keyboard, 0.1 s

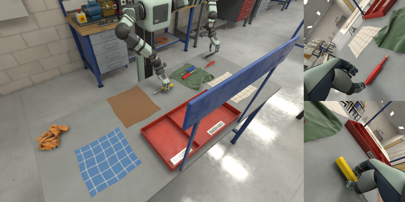R 91 753 861, -1 100 0, 61 0 -79, 15, tips 14 25 104, 18 54 105, 3 53 105, -11 54 102. L 513 657 1223, 0 100 0, -61 0 79, 30, tips 13 -18 105, 17 -60 105, 4 -61 105, -11 -61 102. Base. Camera 770, -1 72 69, 100 1 0

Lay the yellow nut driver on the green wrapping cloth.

R> r6 x15 L> x1
